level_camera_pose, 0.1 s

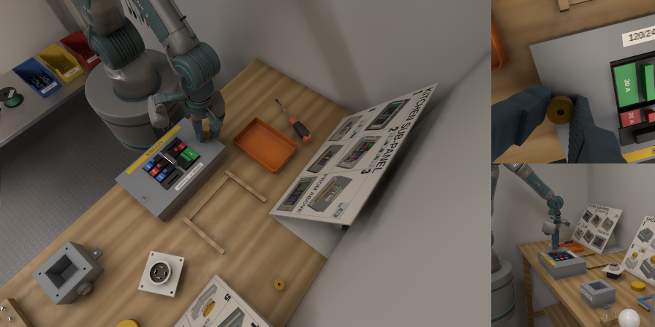R -128 630 411, -10 99 -3, -93 -10 -35, 24. Base. Camera 713, 0 89 45, 100 1 0
R468658353490599497407490465024 B500500500

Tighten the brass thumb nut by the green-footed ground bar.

R468658353490599497407490464000
